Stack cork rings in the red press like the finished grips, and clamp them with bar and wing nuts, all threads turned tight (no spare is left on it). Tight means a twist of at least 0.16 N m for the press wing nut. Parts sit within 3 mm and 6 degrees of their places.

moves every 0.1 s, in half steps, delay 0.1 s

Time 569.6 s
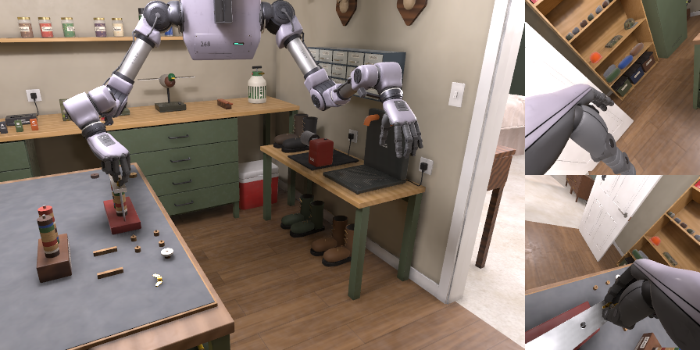C521 R398602508500600501576501435011t515531625i521553626m505560625r489540566l473538560e365564600 L596582520500600500478500598096t515512623i526395624m505394625r484394622l460398603e560560614

R502500496498604500500t501513497i500496498m500493498r500500497l500500497
R502502496498604500500t502515495i500494497m500492496
R502502496500604500500t501513496r500500497l500500497
R500502496500604502500t501513496i500494498m500492497r500500497l500500498
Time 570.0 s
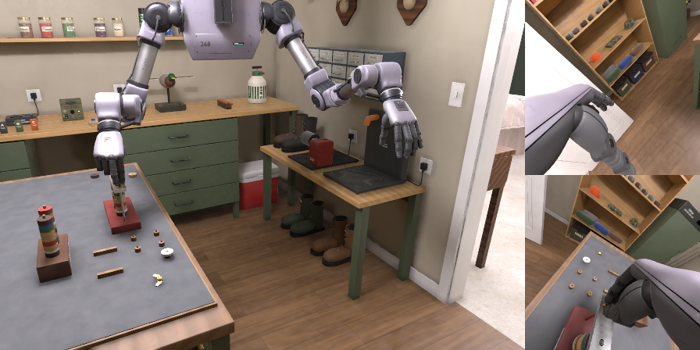C521 R398602507501600500507500400005t515535624i521552624m505558625r489540563l473538556e385574609 L596582520500600500478500598096t515512623i526395624m505394625r484394622l460398603e560560614

R499500494500602502500l500500498
R500502496500602502500r500500497l500500498
R498502496502604502500i500497499l500501498
R496502496502604502500t501514495r500501497l500501498
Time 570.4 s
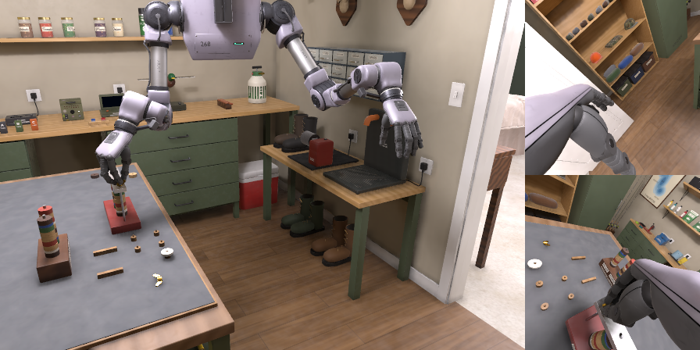C521 R398602506501600499436500423003t515535624i521550624m505558625r489540559l473538554e408577604 L596582520500600500478500598096t515512623i526395624m505394625r484394622l460398603e560560614

R496502498502604502500
R496502498502594502500t501510497i500499500m500495498l500500499
R498500498502542502500t500503499m500498499r500499501
R500496500502480502500t500499500i500501500m500501500l500500501
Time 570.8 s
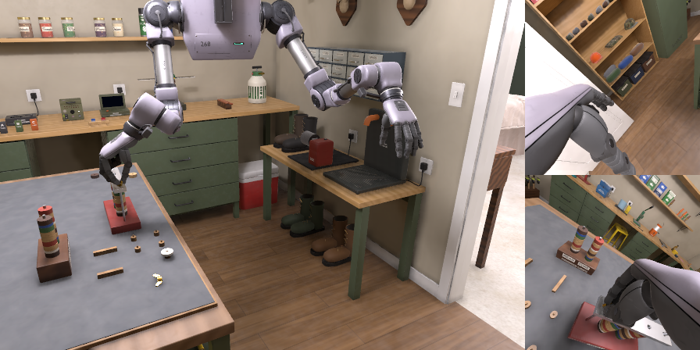C521 R397602505500600499404500471004t514535624i521549624m505557625r488541557l473538552e417573593 L596582520500600500478500598096t515512623i526395624m505394625r484394622l460398603e560560614

R502488502502432500500
R504480502500402498500t500499500i500501500m500502500
R504480504500386500500t500498500i500501500
R505484506500386500500t500496500i501506500m500503500r500500502l500499501
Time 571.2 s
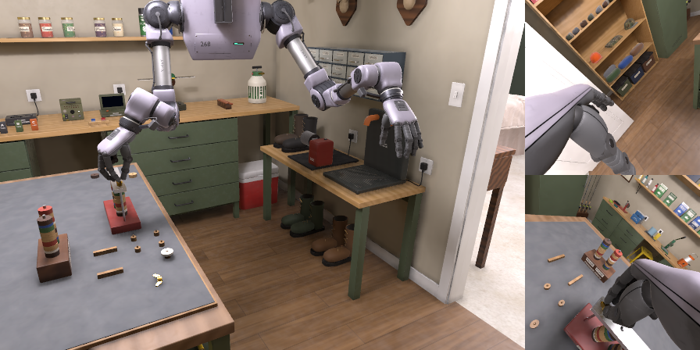C521 R398599506500600501441500419006t514533624i521551624m505559625r489540558l473539553e408576603 L596582520500600500478500598096t515512623i526395624m505394625r484394622l460398603e560560614

R503490506500382498500t500494500i501512501m500506500r500500505l500499503
R500496504500382498500t501496500i501512501r500500505l500499504
R500498504500382498500r500500505l500500504
R500498504500382496500l500500503
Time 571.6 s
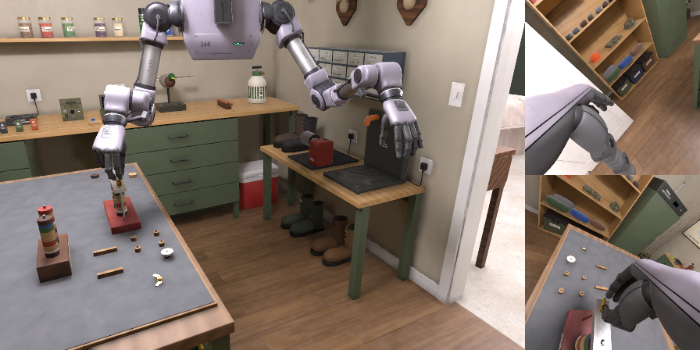C521 R398598507499600501524501403020t515529624i522563625m505565625r489540564l473537557e379572606 L596582520500600500478500598096t515512623i526395624m505394625r484394622l460398603e560560614

R499498506500384496500
R498496504500382498500i500501500r500500501
R498498502502384498500
R498498502502384496500
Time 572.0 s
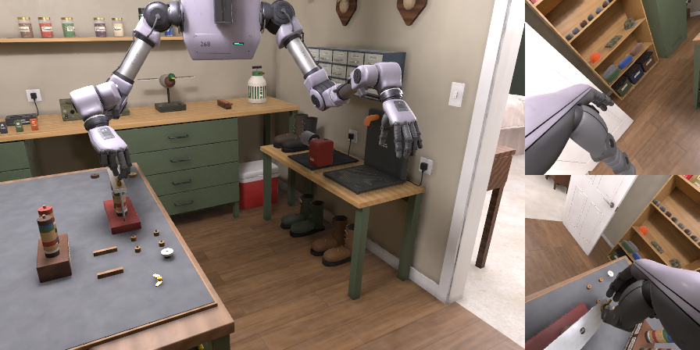C521 R398598508498600500590502456022t515528624i522565625m505565625r489540566l473538559e363561595 L596583520500600500478500598096t515512623i526395624m505394625r484394622l460398603e560560614

R496502502502398496500
R496508502502412498500t500501500m500498500
R500516500502442498500t500504500i500497500m500495500
R500522500502470500500
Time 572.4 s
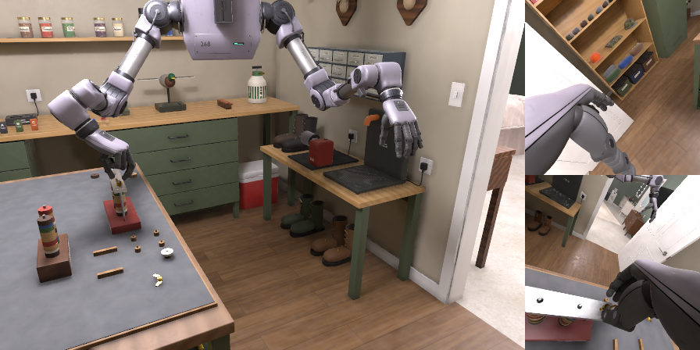C521 R397600508500600500599500517019t515530624i522564625m505563625r489540566l473538559e372559580 L596582520500600500478500598096t515512623i526395624m505394625r484394622l460398603e560560614

R500518502500492500500t500504500i500496500m500495500
R502508500500512500500t500503500i500496500m500495500
R500504500500550500500t500499500i500496500m500495500
R504502500500586500500i500496500m500499500
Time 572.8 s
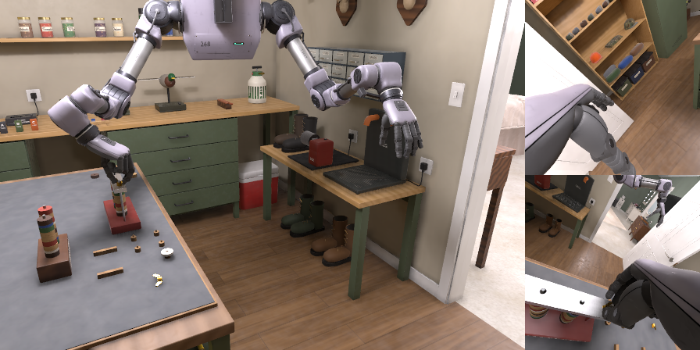C521 R397602508500600500600500505012t515532624i522559625m505558626r489540566l473538559e370560583 L596582520500600500478500598096t515512623i526395624m505394625r484394622l460398603e560560614

R502500500500600500500i500496500m500500499
R502500498500602500500i500496500
R502500496500602500500i500496500
R502500496498602500500i500496500
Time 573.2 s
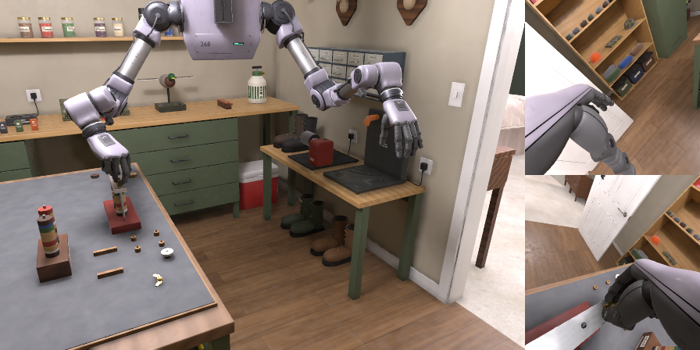C521 R398602508500600501576501435012t515530624i521555625m505560626r489540566l473538559e365564600 L596582520500600500478500598096t515512623i526395624m505394625r484394622l460398603e560560614

R502500496498604500500t500503500i500500499
R502502498498602500500t501508498i500498499m500496498r500500499l500500499
R500502496498604500500t501513496i500496498m500493497r500500497l500500497
R500502496500604502500t502514496i500495498m500492497
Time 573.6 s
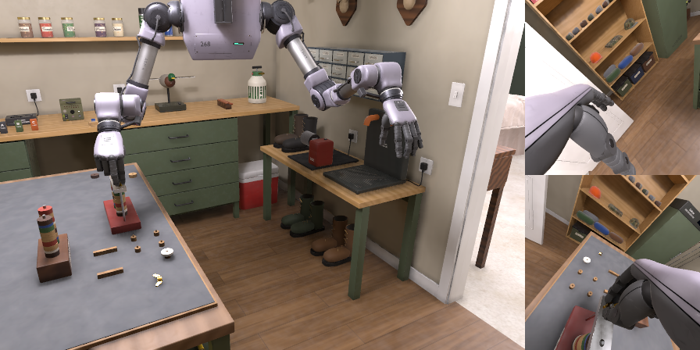C521 R398603507501600500508500400007t515534624i521553624m505559625r489540565l473538558e384574609 L596582520500600500478500598096t515512623i526395624m505394625r484394622l460398603e560560614

R500500496500602502500t501511497i500494498m500492497r500500497l500500498
R500500496500604502500r500500497l500500498
R498500496502602502500t501511497l500500498
R496500496502602502500m500492497r500500497l500500498
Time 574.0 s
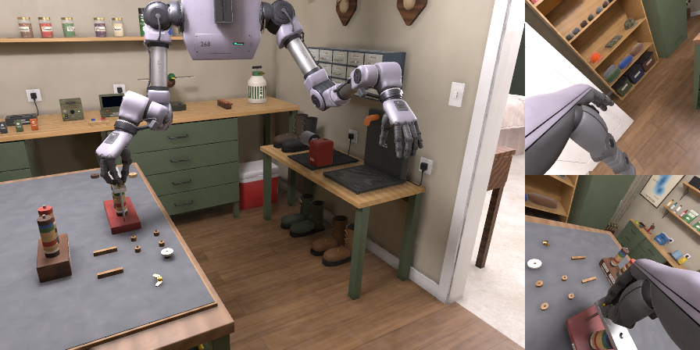C521 R398602506501600499436500423004t515535624i521551624m505558625r489540561l473538555e408577604 L596582520500600500478500598096t515512623i526395624m505394625r484394622l460398603e560560614

R496502496502604502500l500501498
R496502498502596502500t501512496r500501497l500501498
R498502500502562502500
hold
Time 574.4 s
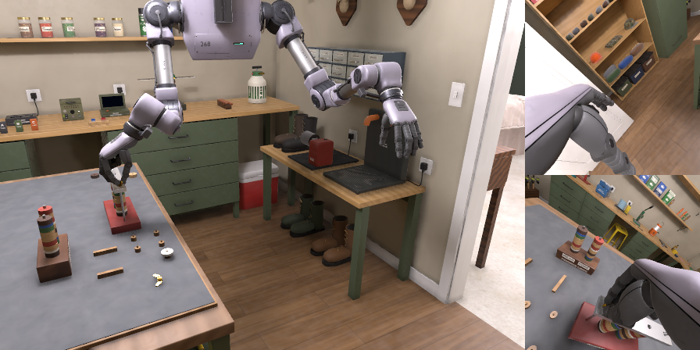C521 R397602506500600499403500477003t515535624i521549623m505557625r488541558l473538553e417573591 L596582520500600500478500598096t515512623i526395624m505394625r484394622l460398603e560560614

Rt502512496r500501499l500501499
hold
R500502500500496500500t501509498i500499500m500495498
R500500500500480500500t500503499m500498499
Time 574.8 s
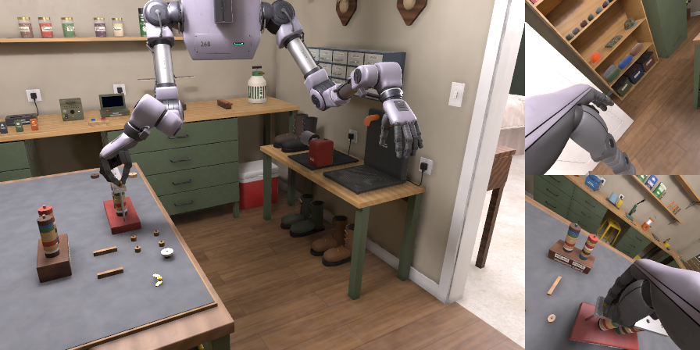C521 R397602506500600499403500478003t515535624i521549623m505557625r488542557l472539552e417573591 L596582520500600500478500598096t515512623i526395624m505394625r484394622l460398603e560560614

R500496500500458500500t500499500i500501500m500501500r500499501l500499501
R502488502502428498500
R504478504502404498500t500499500i500501499m500502500
R504478504500388500500t500498500m500502500
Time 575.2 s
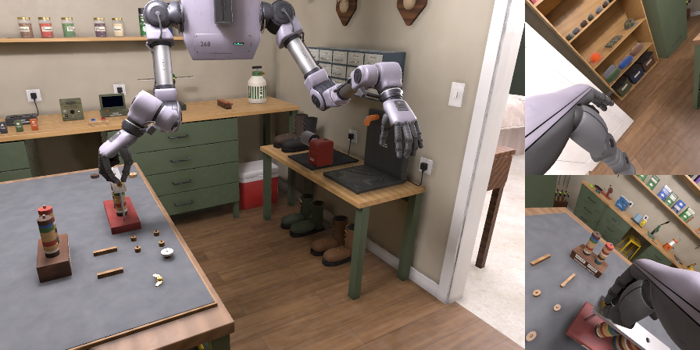C521 R398600506501600501425501434006t515534624i521551624m505558625r488541558l473538552e411576600 L596582520500600500478500598096t515512623i526395624m505394625r484394622l460398603e560560614

R504484504498384500500t500496500i500504500m500504500
R502492504498384498500t500494500i501512501m500506500r500499504l500499503
R500496504500384498500t500496500i501512502r500499506l500499505
R499498506500384498500r500499506l500499505
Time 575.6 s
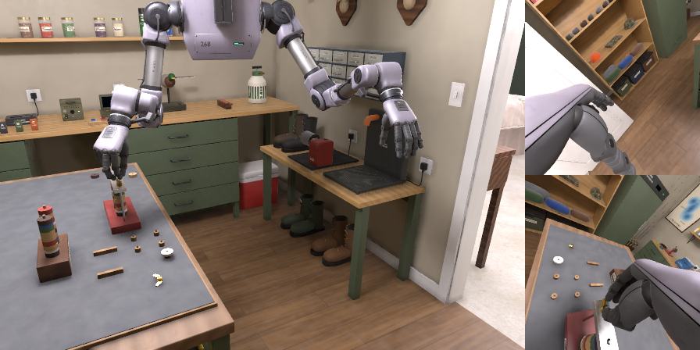C521 R398598507499600501503501400019t515529624i522561624m505564625r489540561l473538555e387575607 L596582520500600500478500598096t515512623i526395624m505394625r484394622l460398603e560560614

R498498504500384498500i500504501r500500504l500500504
R498498504500384496500
R498496502502384496500r500500502
R496496502502384498500r500500501
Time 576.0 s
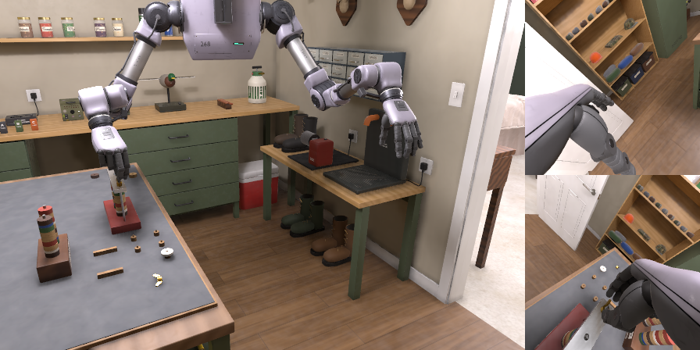C521 R398598508499600500579501438021t515528624i522564625m505565625r489540565l473538559e363563599 L596583520500600500478500598096t515512623i526395624m505394625r484394622l460398603e560560614

R496498502502388498500
R496504500502400498500
R496508500502414498500i500499500m500499500
R498516500502440498500t500503500i500496500m500496500
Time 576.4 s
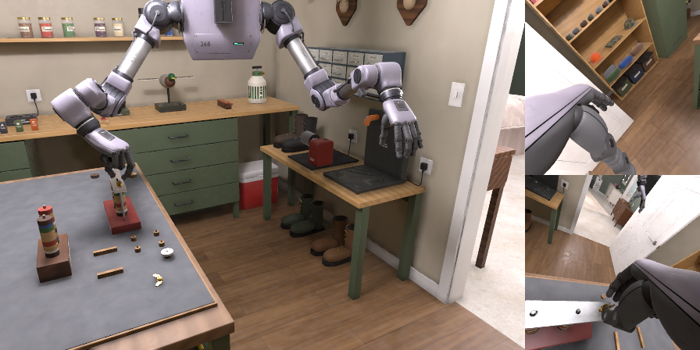C521 R397599508500600499600500509021t515528624i522564625m505565625r489540566l473538559e370559582 L596582520500600500478500598096t515512623i526395624m505394625r484394622l460398603e560560614

R498522500502470500500m500496500
R498518502502494500500t500503501i500495500m500495500
R500510500500514500500t500503501i500495500m500495500
R500504500500550502500t500503500i500495500m500495500
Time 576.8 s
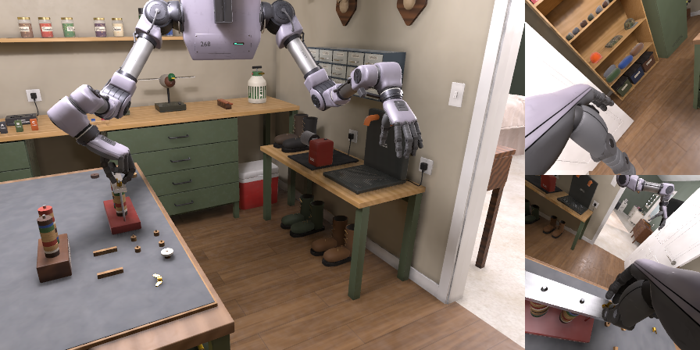C521 R397603508500600500598500517012t515532625i521559625m505559625r489540566l473538559e373560580 L596582520500600500478500598096t515512623i526395624m505394625r484394622l460398603e560560614

R504500500500584502500t500505500i500495500m500500501
R504500500500600500500t500501500i500495500m500500499
R504500498500606498500i500495500m500500499
R502500498500606498500t501506498i500498499m500495498
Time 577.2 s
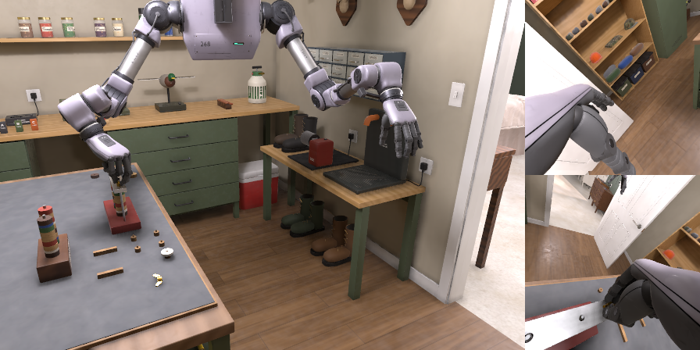C521 R398603508499600501587501451010t514532625i521553626m505560626r489540566l473538559e364563596 L596583520500600500478500598096t515512623i526395624m505394625r484394622l460398603e560560614

R502500496498604500500t502512496i500497498m500492497r500500497l500500498
R502500496498604500500t502516495i500495497m500490496
R502500496498604500500r500500497l500500497
R502500496498606502500r500500497
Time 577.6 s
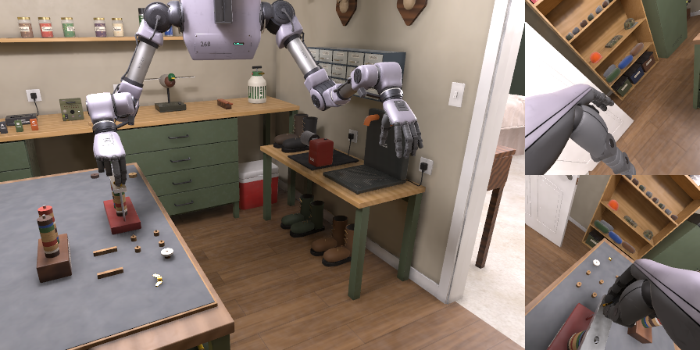C521 R398603507501600501528500404005t515535624i521552624m505558625r489540563l473538557e377572608 L596583520500600500478500598096t515512623i526395624m505394625r484394622l460398603e560560614

R502500496500606502500m500492497r500500497l500500498
R499502494500604502500r500500497l500500498
R497502494500604502500r500501497l500500498
R498500496500604502500
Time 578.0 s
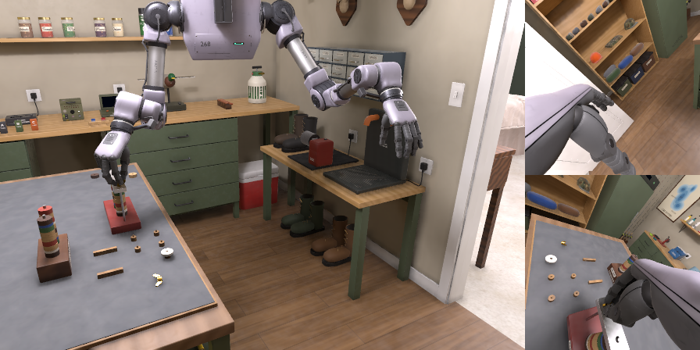C521 R398603506501600500452500412004t515535624i521551624m505558625r489540559l473538554e403577606 L596582520500600500478500598096t515512623i526395624m505394625r484394622l460398603e560560614

R496500496502604502500i500498499r500501498l500501498
R496502496502604502500
R496502498500594502500t501510497m500494498r500501499
R498498500500544502500t500504499i500499500m500498499r500500501l500499501
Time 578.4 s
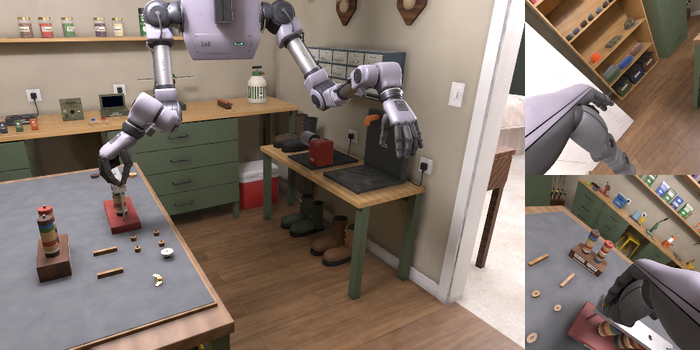C521 R397603506501600499405501468004t515535624i521551624m505558625r488541557l473538553e416574594 L596582520500600500478500598096t515512623i526395624m505394625r484394622l460398603e560560614

R500496500502482502500t501500500i500501500m500501500
R502488500502432502500t500499500
R504478502500402500500i500502500m500501500
R504478504500390500500t500497500i500505501m500503500r500499502l500500501
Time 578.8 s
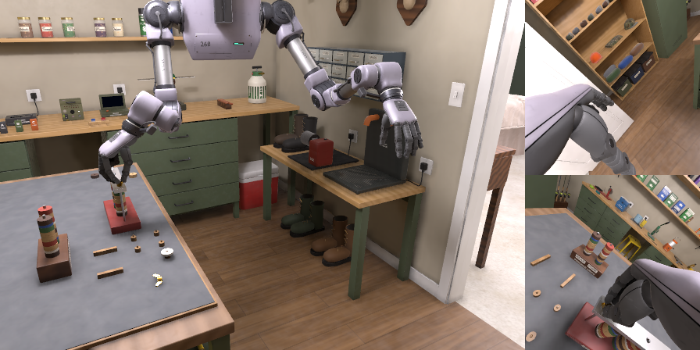C521 R398600506500600500425500434006t515534624i521552624m505559626r488541558l473537554e412576600 L596582520500600500478500598096t515512623i526395624m505394625r484394622l460398603e560560614

R503484506500384500500t500494500i501510501m500506500r500499504l500500503
R503492506500384498500i501511501r500499505l500500504
R501496506500380498500t500497500r500500505l500500504
R500498504500382498500
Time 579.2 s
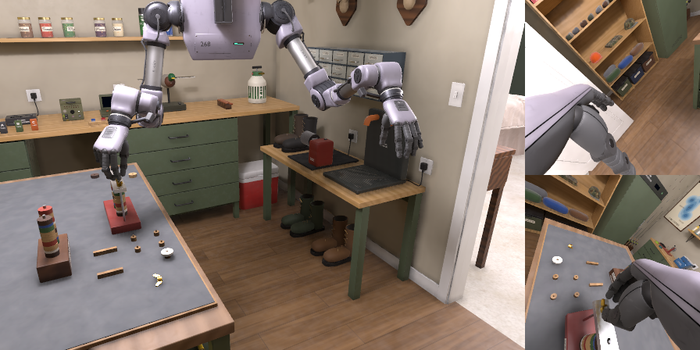C521 R398598507499600500503500400020t515529624i522563625m505564626r489540564l473537558e387575607 L596582520500600500478500598096t515512623i526395624m505394625r484394622l460398603e560560614

R500498504500384498500r500500502l500500502
R498498504502386498500
R496498504502384498500r500500501
R496498502502382496500
